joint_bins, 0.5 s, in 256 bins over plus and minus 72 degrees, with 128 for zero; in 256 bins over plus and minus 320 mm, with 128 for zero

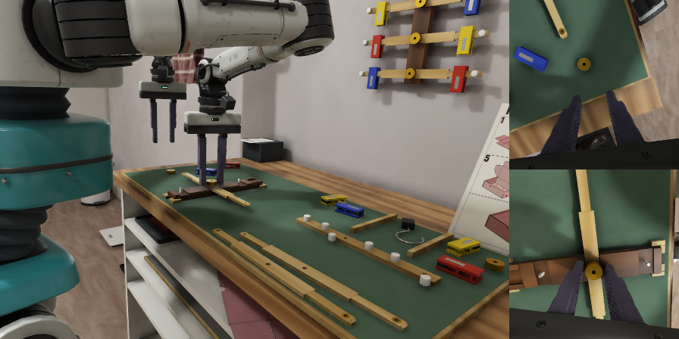R joints 98 22 -106 103 -86 75 -161, 414 -55 47, 0 0 -100, -87 49 0, 33. L joints 112 41 -115 100 105 -78 115, 469 209 112, 0 1 -100, -88 47 1, 38. Torso joints 340. Base. Camera -180 -663 279, 76 61 -23, 63 -78 4

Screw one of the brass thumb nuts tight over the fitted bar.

128 128 128 128 128 128 128 0 128 128 128 128 128 128 128 76 128 128 128 128
